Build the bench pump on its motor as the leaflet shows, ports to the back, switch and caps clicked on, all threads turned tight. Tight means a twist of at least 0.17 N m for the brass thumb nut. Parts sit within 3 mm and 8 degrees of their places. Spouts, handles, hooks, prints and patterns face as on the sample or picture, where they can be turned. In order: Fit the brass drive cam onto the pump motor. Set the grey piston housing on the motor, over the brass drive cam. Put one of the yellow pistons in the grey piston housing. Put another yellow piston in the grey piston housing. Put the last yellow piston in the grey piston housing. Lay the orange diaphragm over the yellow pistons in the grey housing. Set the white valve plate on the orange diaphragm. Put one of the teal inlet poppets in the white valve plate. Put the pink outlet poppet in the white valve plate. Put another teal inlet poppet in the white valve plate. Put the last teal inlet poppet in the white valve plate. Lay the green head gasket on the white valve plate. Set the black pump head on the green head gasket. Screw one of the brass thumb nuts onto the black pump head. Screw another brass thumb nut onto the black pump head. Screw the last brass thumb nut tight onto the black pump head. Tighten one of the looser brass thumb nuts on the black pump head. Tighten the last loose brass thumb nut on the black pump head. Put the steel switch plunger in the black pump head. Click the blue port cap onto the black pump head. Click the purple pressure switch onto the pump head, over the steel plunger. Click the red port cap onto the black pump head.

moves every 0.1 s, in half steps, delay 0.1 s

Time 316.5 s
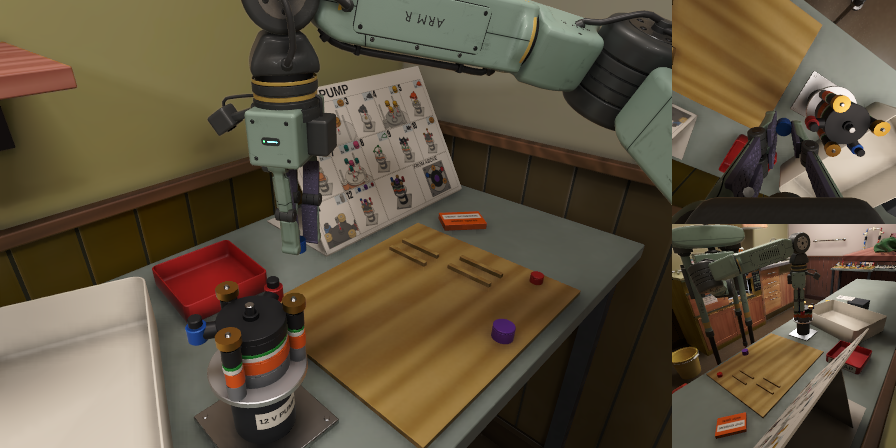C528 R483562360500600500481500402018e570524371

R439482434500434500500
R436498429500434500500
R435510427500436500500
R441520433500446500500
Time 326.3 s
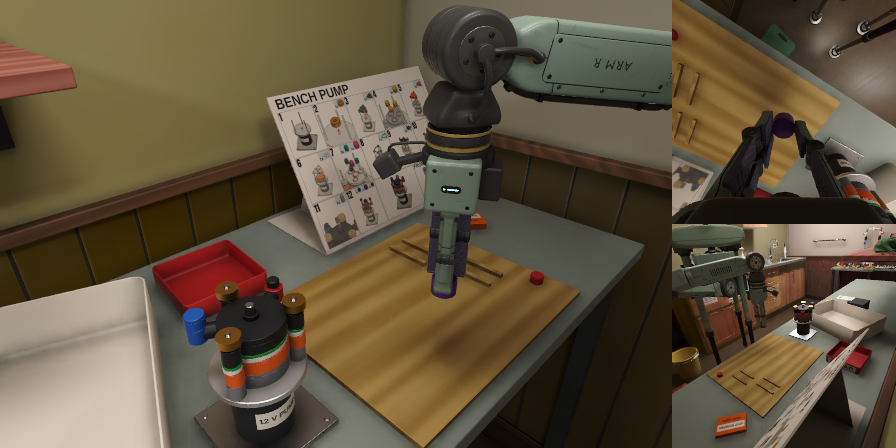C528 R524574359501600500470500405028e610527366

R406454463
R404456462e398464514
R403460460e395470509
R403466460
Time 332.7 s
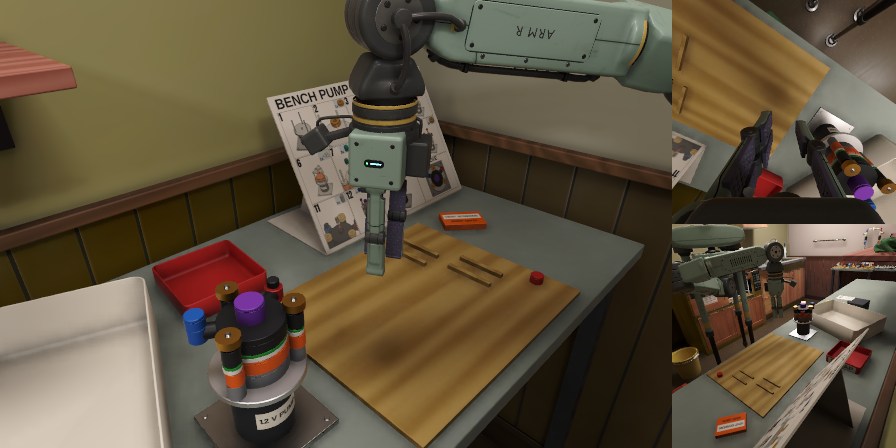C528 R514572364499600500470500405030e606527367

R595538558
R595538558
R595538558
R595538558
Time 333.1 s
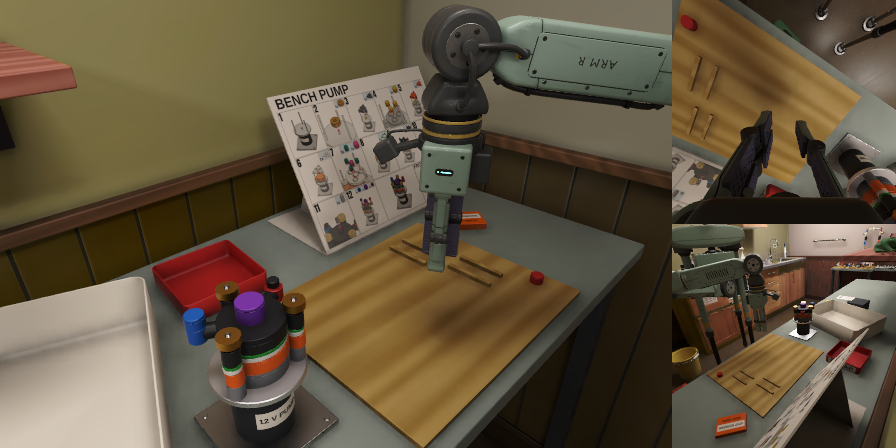C528 R534579376499600500470500405030e624535361

R595540558
R595542558
R592540557
R593542559
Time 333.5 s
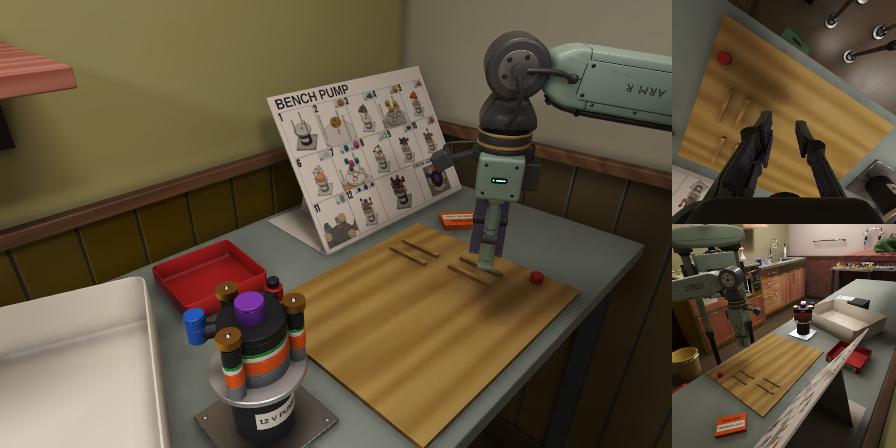C528 R553588388499600500470499405030e637542352

R592542557
R583538551e531532472
R573534545
R552526533
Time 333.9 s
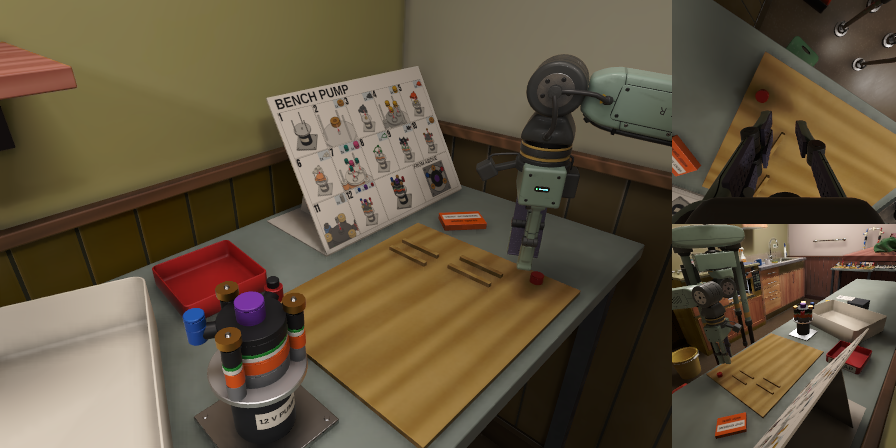C528 R571596399499600499470499405030e644548346

R532518520
R515510508
R506504504
hold
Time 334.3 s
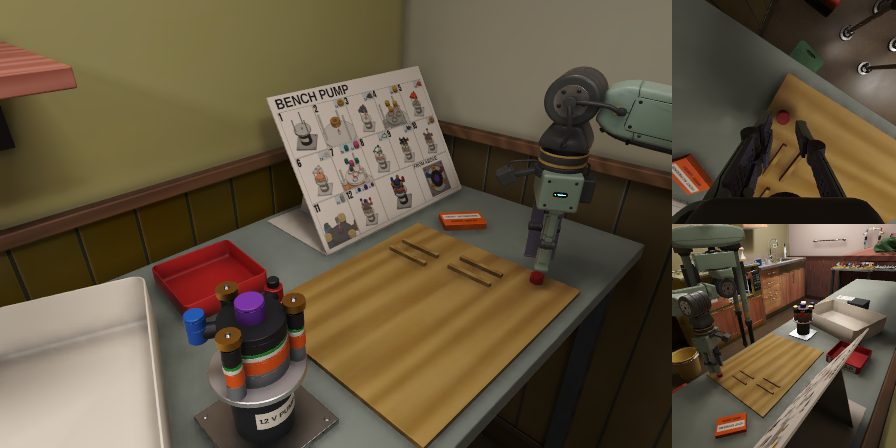C528 R577599403500600500470500405030e646550345

hold
hold
R500506500
R500514500
R500526500
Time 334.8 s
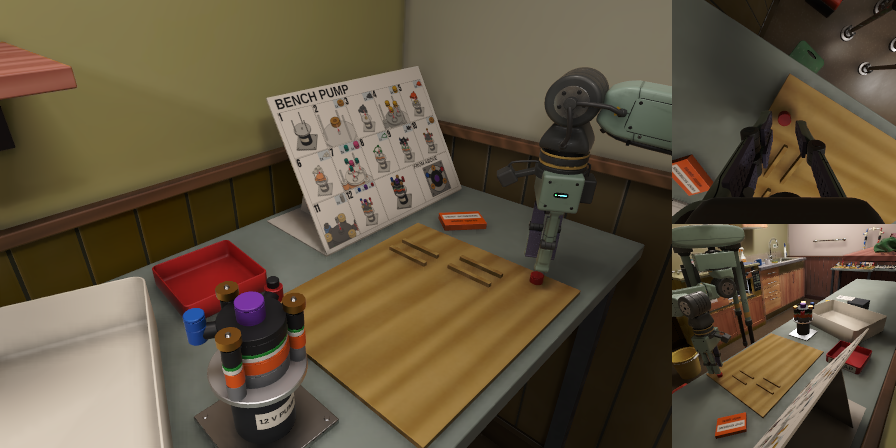C528 R578600403500600500470500405030e646550345

R499534498
R500530500
R500520500500500500481
R500510500
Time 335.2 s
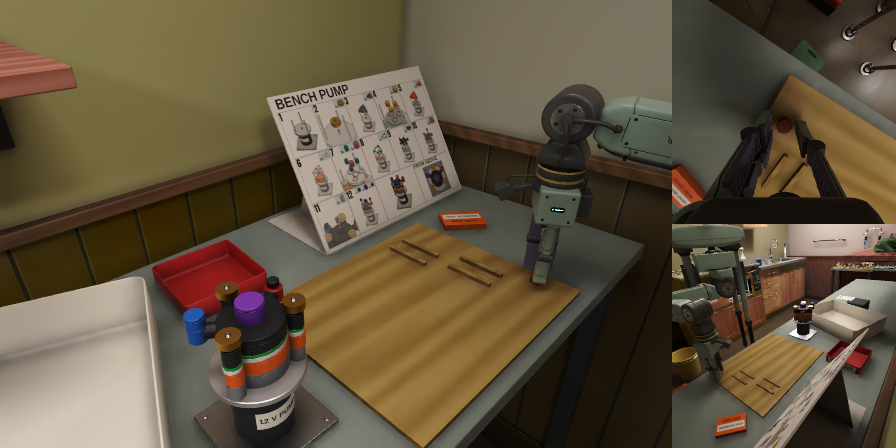C528 R578606403500600500470500405030e646553345

R500506500
R500502500
hold
hold
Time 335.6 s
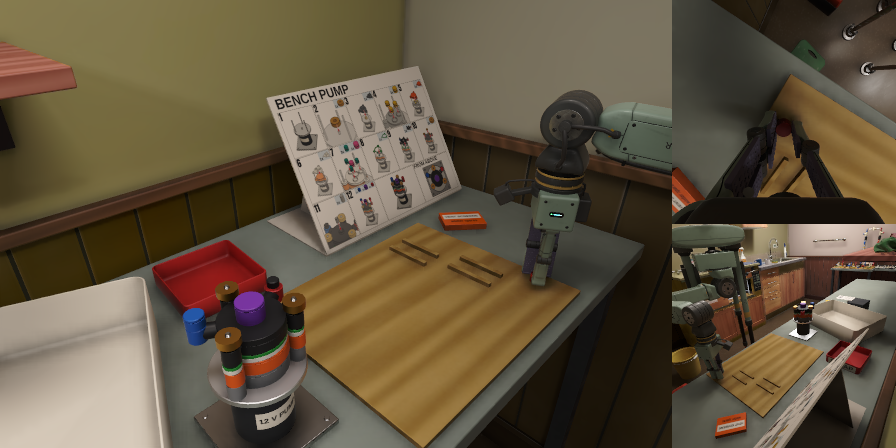C528 R578607403500600500470500405019e646553344

hold
hold
R500488500
R495474498
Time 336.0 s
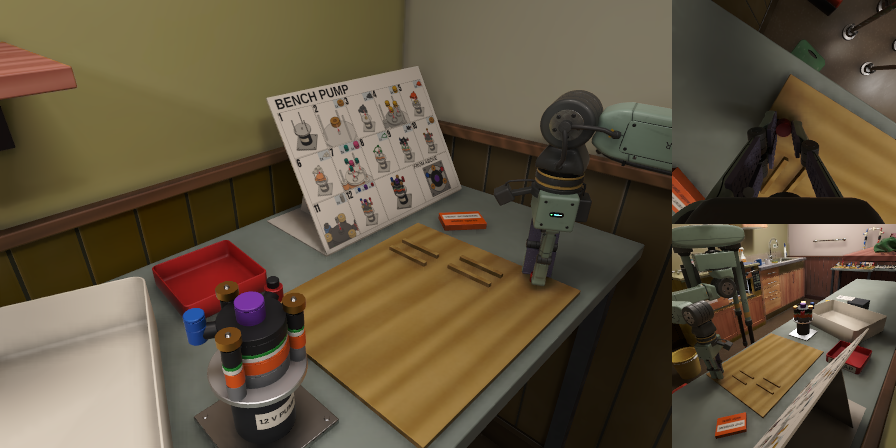C528 R578607403500600500470500405018e646553344

R477458489500496500500
R456450477500490500500
R432444466500486500500
R415444457500482500500
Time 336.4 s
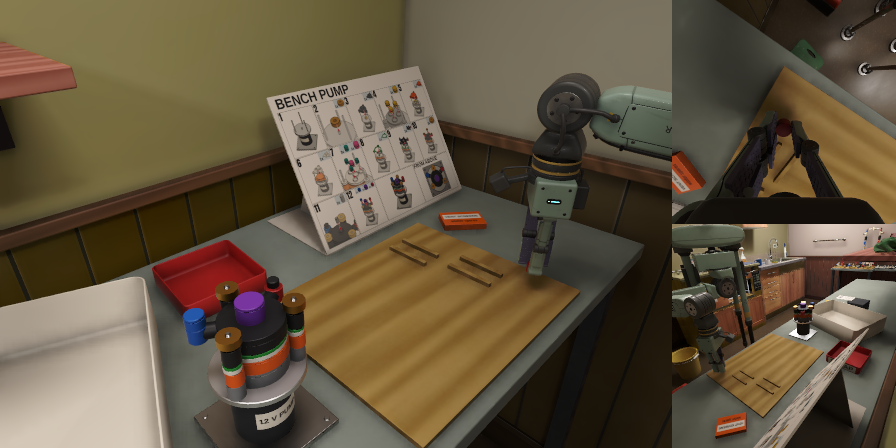C528 R572598400500600500474500403018e643547348

R405450451500478500500
R403454452500476500500e450446538
R405456451498474501500e444440536
R402458450498474501500
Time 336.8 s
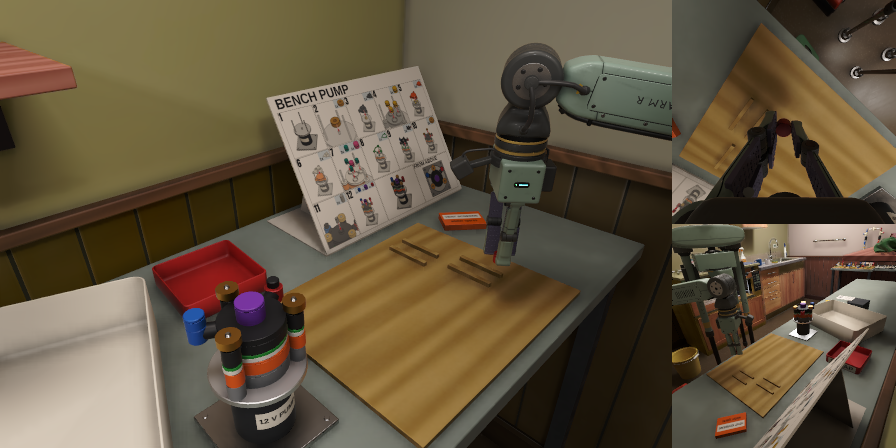C528 R552588390501600501490501401018e633537355

R399460449498472501500
R400462451498472501500
R398462450500470500500
R402464450501470502500
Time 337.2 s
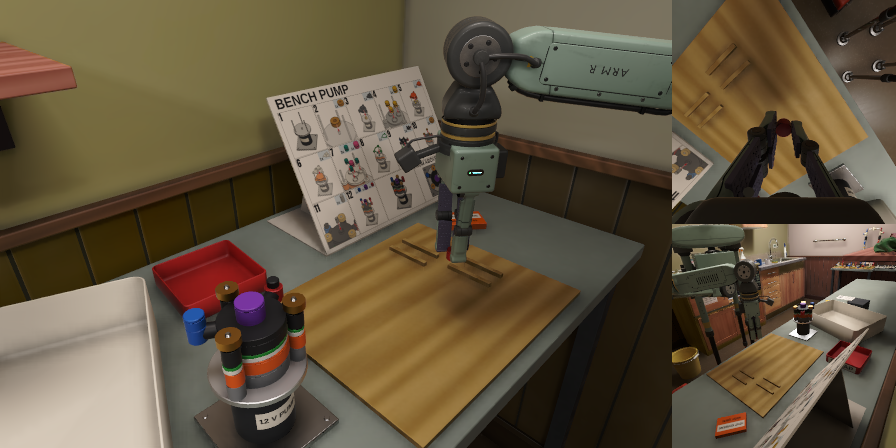C528 R532579380501600500510500400018e617531364

R397464448501470502500
R397466448498472501500
R399468449498474501500
R399470449499474503500
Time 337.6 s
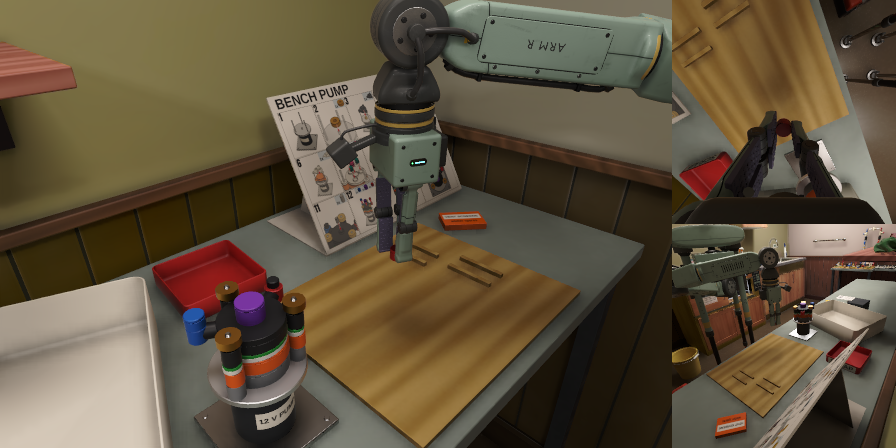C528 R511572369501600500530500405018e597526370

R397470448501474502500
R397472448500478500500
R406476452500482500500
R420482459501486502500
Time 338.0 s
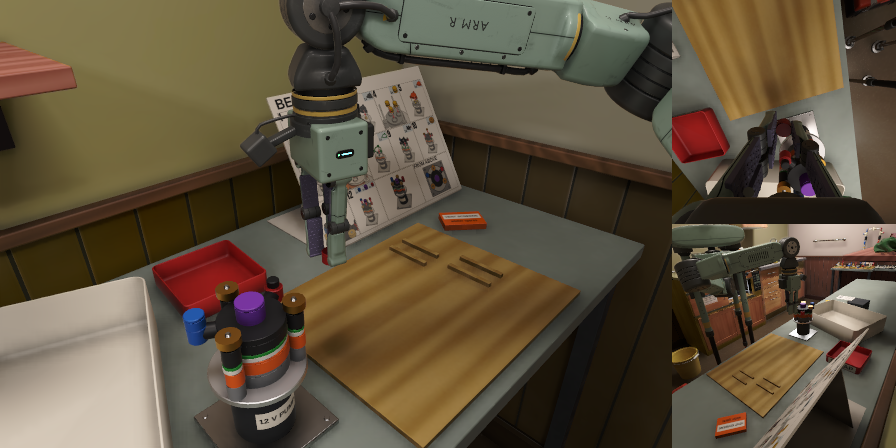C528 R490566358501600500545499411018e575521370

R443492470501490502500
R467500483
R483504493
hold
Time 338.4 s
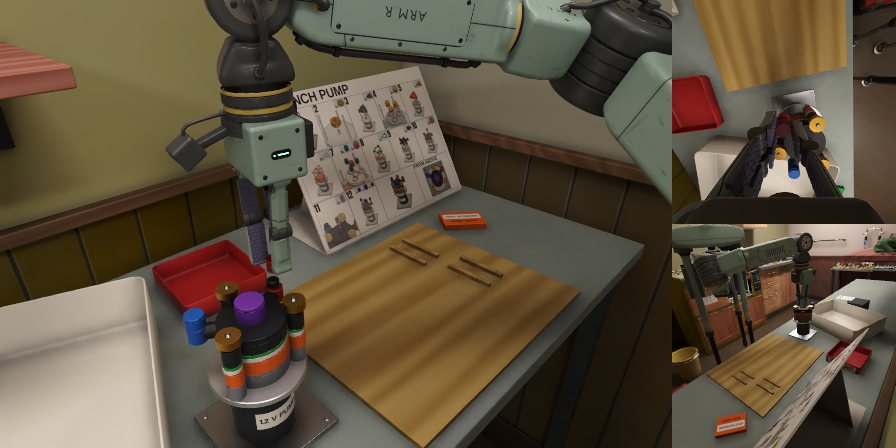C528 R480565353501600500551500414018e566520369

hold
hold
R500500500
hold
R500508500
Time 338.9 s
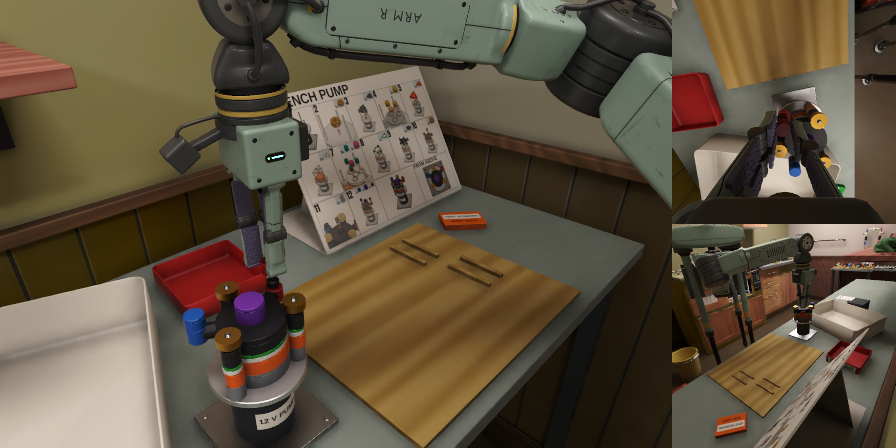C528 R479565353500600500551500414018e566520369

R501514502
R501518502
R500518500
R500518500
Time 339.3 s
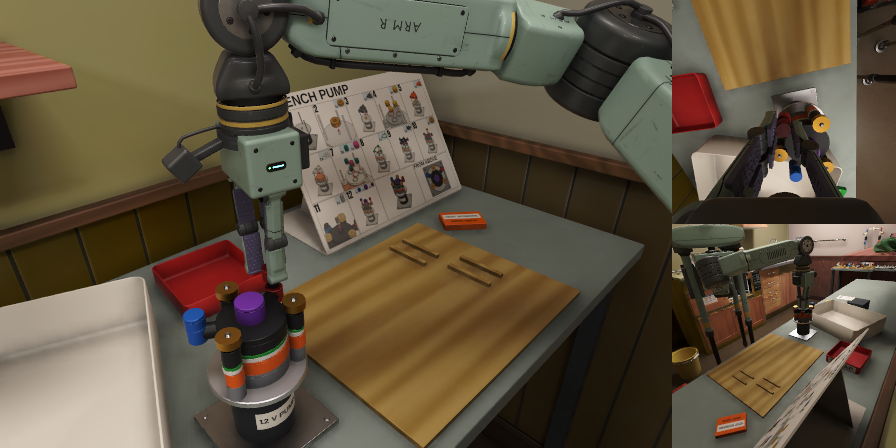C528 R479568353500600500551500414018e566522370

R500516500
hold
hold
R500510500
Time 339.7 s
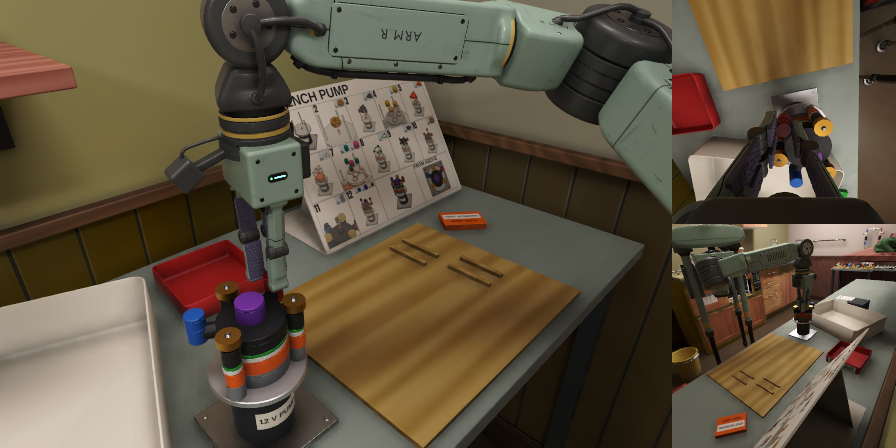C528 R479570353500600500551500414018e567522370

R500516500
R500522500
R500530500
R500536500
R500540500
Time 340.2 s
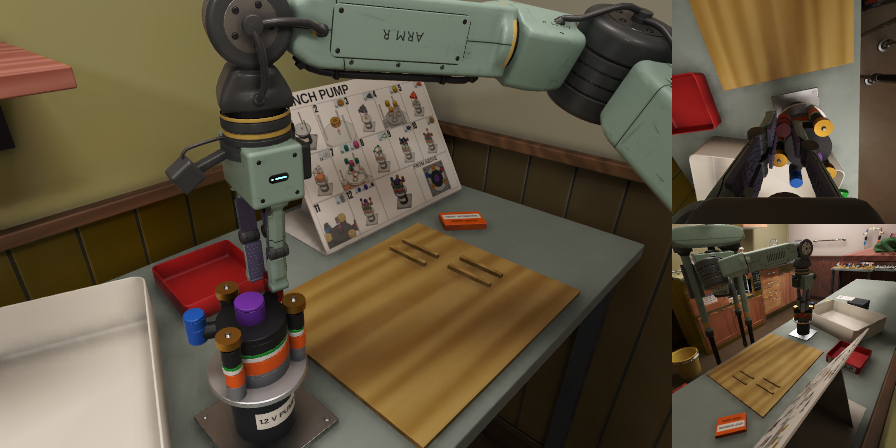C528 R479570353499600501550501414018e567523370

hold
hold
R498534501
R498528501
R498518501
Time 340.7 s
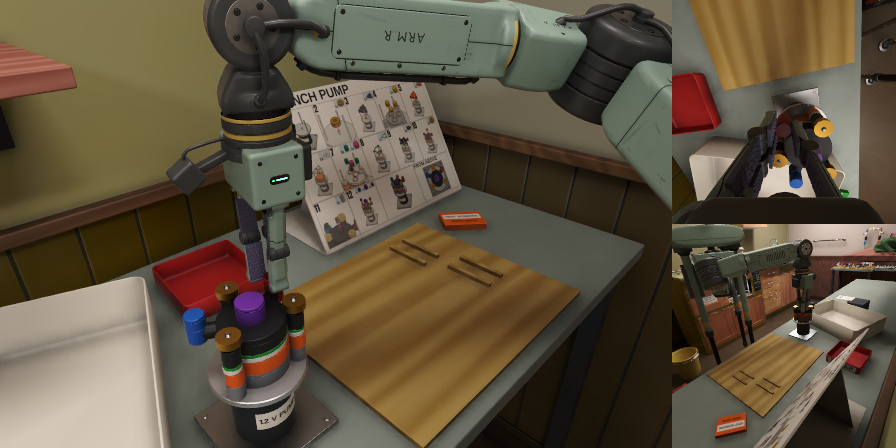C528 R479570353499600501550501414018e567523370

R498508501
R500502500
R500496500
hold
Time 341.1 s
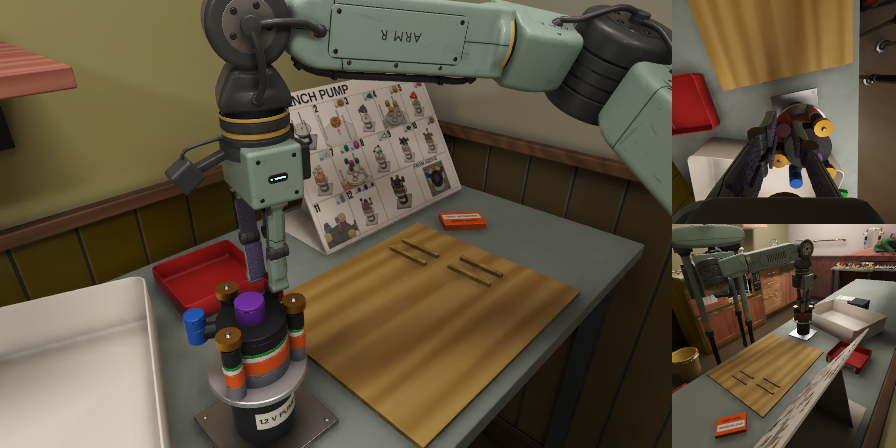C528 R479570353500600500551500414018e567523370

hold
R499494498500500500510
R499494498500500500505
hold
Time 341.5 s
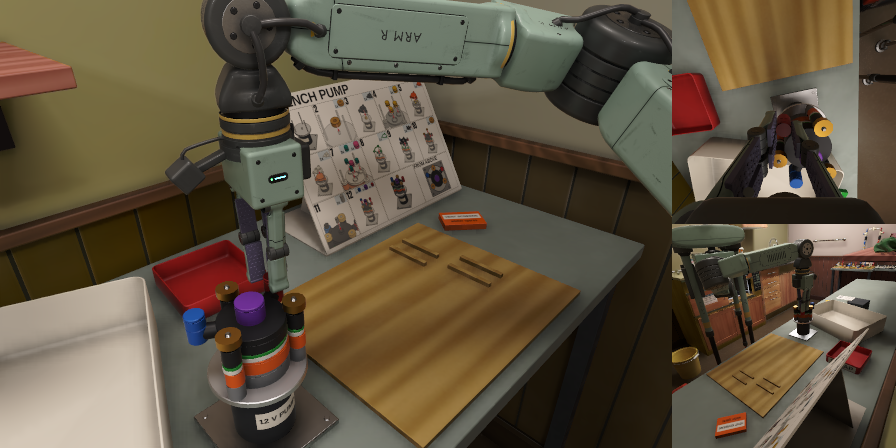C528 R479569353500600500551500414023e567522370

R500500500
hold
hold
hold
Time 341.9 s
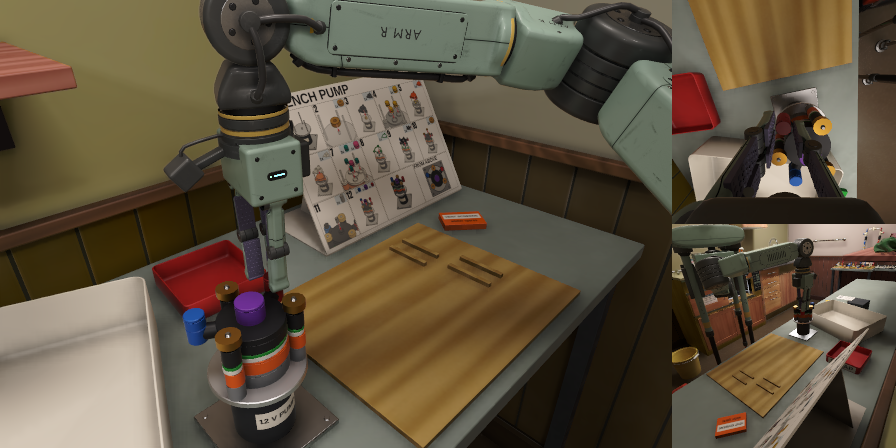C528 R479569353500600500551500414024e567522370

R500488500
R500472500
R495450494
R488432484500498500540
R469432459500498500540
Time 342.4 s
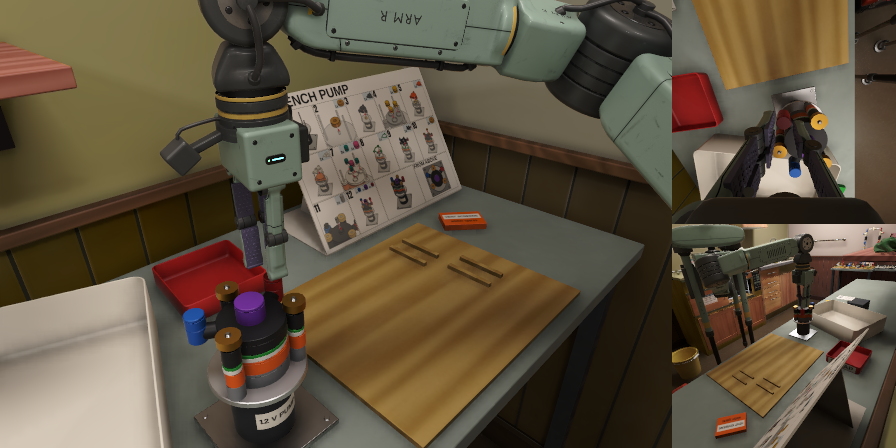C528 R479562352500600500551500414023e565518368

R453440436500500500540
R447452428500500500540
R450460433500500500540
R463472451500500500540
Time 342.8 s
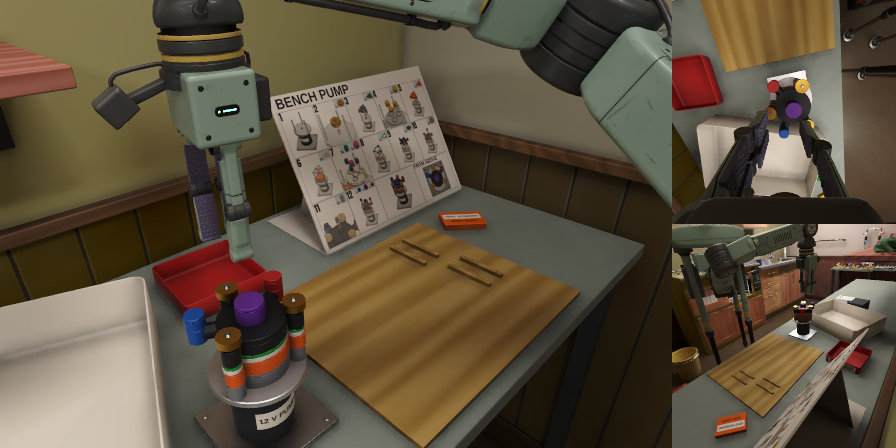C528 R470550340500600500551500414049e552511362

R479484470500500500540
R491492486500500500540
R496496495501500502540
R497500499501500502540
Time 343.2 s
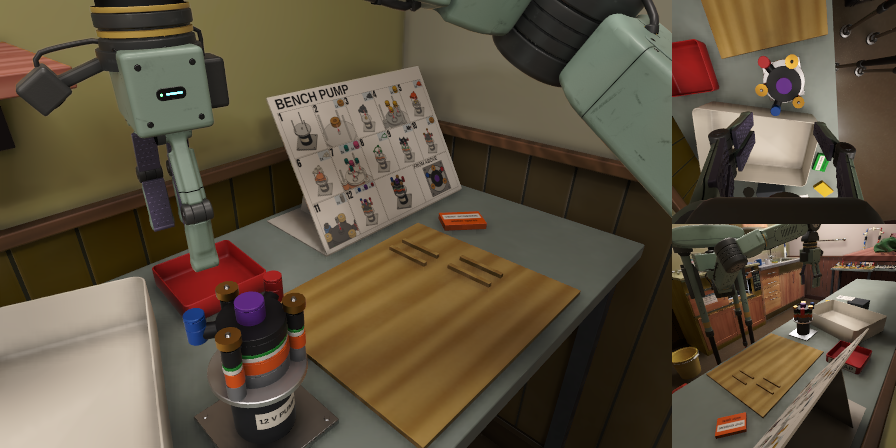C528 R466547334501600500551500414085e548509360

hold
R500500500
hold
hold
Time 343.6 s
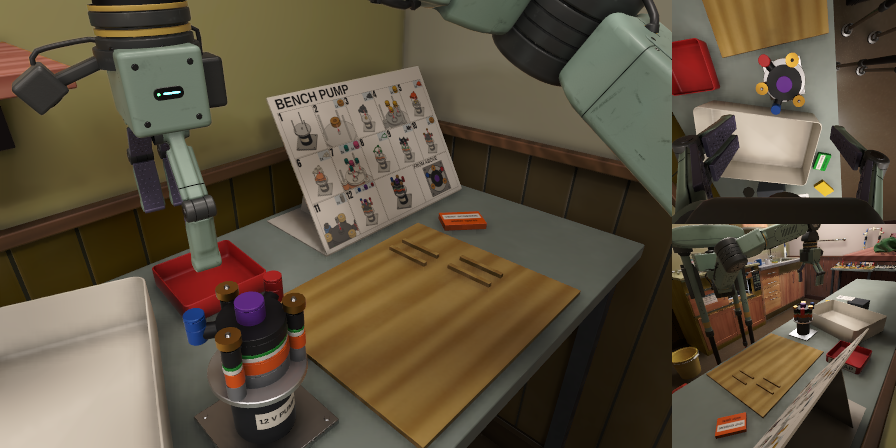C528 R465547334500600501551501414119e549509360

hold
hold
hold
hold
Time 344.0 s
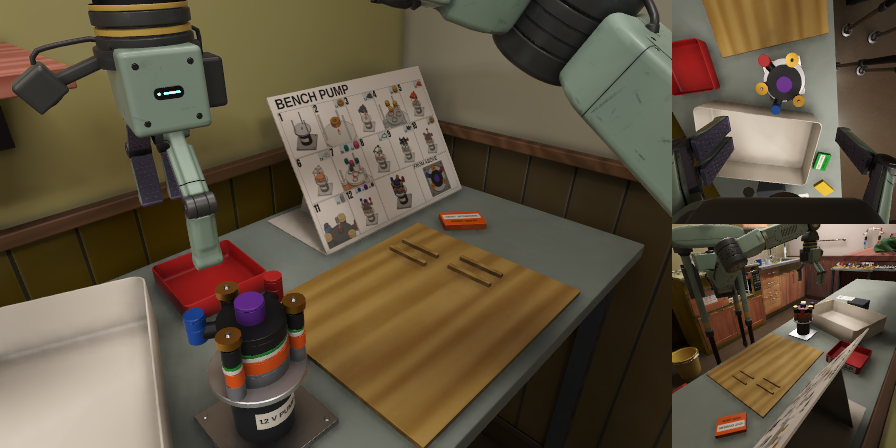C528 R465547334500600501551501414120e549509360

hold
hold
hold
hold
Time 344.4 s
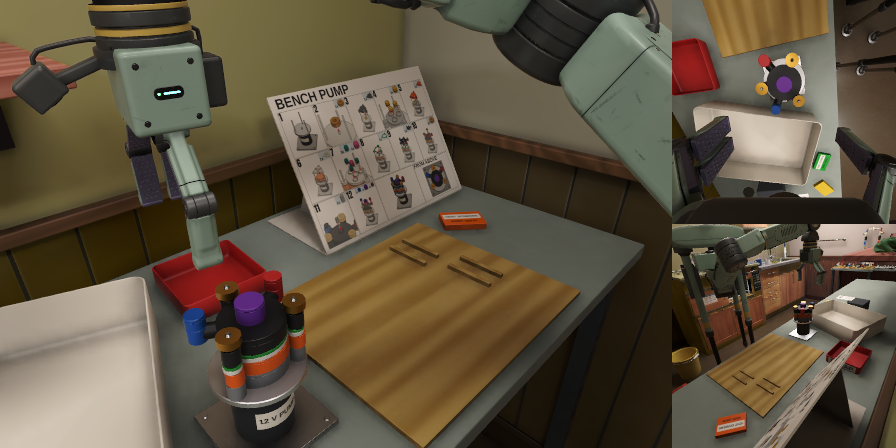C528 R465547334500600501551501414120e549509360

done
